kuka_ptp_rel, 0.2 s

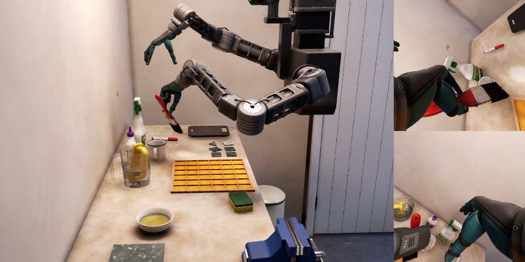R joints 110 9 -78 64 -108 90 -128, 635 18 441, 0 0 -100, 100 4 0, 96, tips 15 -12 123, 21 106 124, 4 106 125, -13 107 122. L joints 71 37 -59 103 54 -73 -1, 617 100 250, 35 21 -91, -61 79 -5, 19, tips 16 -18 124, 16 -59 126, 6 -45 62, -10 -43 56. Torso joints 627. Camera 524 1801 702, -2 -95 -31, -100 3 -1

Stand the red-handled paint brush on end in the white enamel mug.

L: PTP_REL {A1 0.54, A2 -3.91, A3 -1.86, A4 -7.08, A5 0.68, A6 5.35, A7 -10.57}
L: GRIP(3.7)
